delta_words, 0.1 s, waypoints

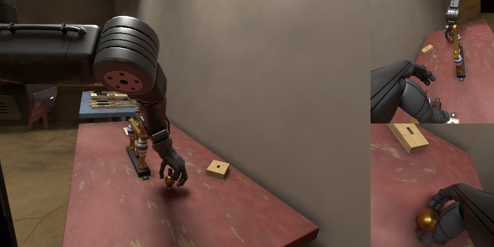R -25 350 562, -19 98 4, 96 20 -18, 48, tips 12 10 104, 19 71 105, 4 71 105, -8 34 56, -18 33 50. L -323 109 1050, -15 96 -25, -85 0 52, 58, tips 12 -4 104, 20 -74 105, 5 -74 105, -8 -34 56, -18 -33 50. Camera 386, 2 27 96, 100 -7 0

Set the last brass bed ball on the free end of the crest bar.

R right 1 up 1 close 7t500506500i501498500m499499500r500500499l499500498 L right 0 open 1t500500500i500500500m499500500r500500498l500501500
